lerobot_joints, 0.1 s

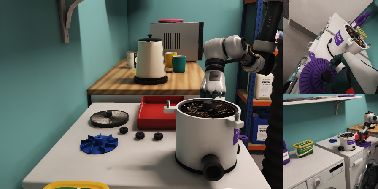R joints 1 7 113 23 -80 -24, 431 -209 59, 0 0 -100, 88 48 0, 46, tips 15 16 124, 24 78 126, 6 78 126, -10 40 65, -22 39 59. Torso joints 460. Base. Camera 1142 154 354, -68 -68 -28, -70 71 -3
{"j1.pos": 1.3, "j2.pos": 6.9, "j3.pos": 112.7, "j4.pos": 22.8, "j5.pos": -79.7, "j6.pos": -23.8, "grip.pos": 48, "thumb_x.pos": 15.1, "thumb_y.pos": 16.1, "thumb_z.pos": 124.1, "index_x.pos": 23.8, "index_y.pos": 77.6, "index_z.pos": 125.6, "middle_x.pos": 6.3, "middle_y.pos": 77.5, "middle_z.pos": 125.6, "ring_x.pos": -9.9, "ring_y.pos": 39.7, "ring_z.pos": 64.5, "little_x.pos": -21.6, "little_y.pos": 39.0, "little_z.pos": 59.3, "t1.pos": 460.1, "forward.pos": 0.0, "left.pos": 0.0, "turn_left.pos": 0.0}

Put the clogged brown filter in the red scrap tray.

{"j1.pos": 4.6, "j2.pos": 7.3, "j3.pos": 117.7, "j4.pos": 23.0, "j5.pos": -87.5, "j6.pos": -20.7, "grip.pos": 40, "thumb_x.pos": 15.1, "thumb_y.pos": 19.4, "thumb_z.pos": 124.7, "index_x.pos": 23.8, "index_y.pos": 74.2, "index_z.pos": 125.6, "middle_x.pos": 6.3, "middle_y.pos": 74.1, "middle_z.pos": 125.6, "ring_x.pos": -9.9, "ring_y.pos": 39.7, "ring_z.pos": 65.7, "little_x.pos": -21.5, "little_y.pos": 39.0, "little_z.pos": 60.0, "t1.pos": 460.1, "forward.pos": 0.1, "left.pos": 0.0, "turn_left.pos": 0.0}
